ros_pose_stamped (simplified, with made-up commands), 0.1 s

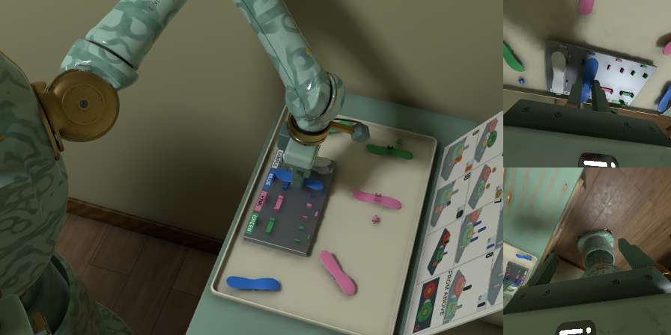R 449 17 277, 0 0 -100, 0 -100 0, 110. L 218 560 54, -4 -5 -100, 69 -73 1, 18. Base. Camera 881 111 1096, -54 29 -79, 48 88 0
right_pose: {position: {x: 0.4488, y: 0.0169, z: 0.2771}, orientation: {x: 1.000, y: 0.000, z: 0.000, w: 0.000}}
right_gripper: {position: 0.1100}
left_pose: {position: {x: 0.2183, y: 0.5601, z: 0.0539}, orientation: {x: 0.929, y: 0.369, z: -0.030, w: 0.017}}
left_gripper: {position: 0.0180}
base: {forward: 0.0000, left: 0.0000, turn_left: 0.000}

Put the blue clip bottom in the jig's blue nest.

right_pose: {position: {x: 0.4490, y: 0.0170, z: 0.2769}, orientation: {x: 1.000, y: 0.000, z: 0.000, w: 0.000}}
left_pose: {position: {x: 0.2165, y: 0.5604, z: 0.0404}, orientation: {x: 0.929, y: 0.369, z: -0.031, w: 0.015}}
left_gripper: {position: 0.0152}
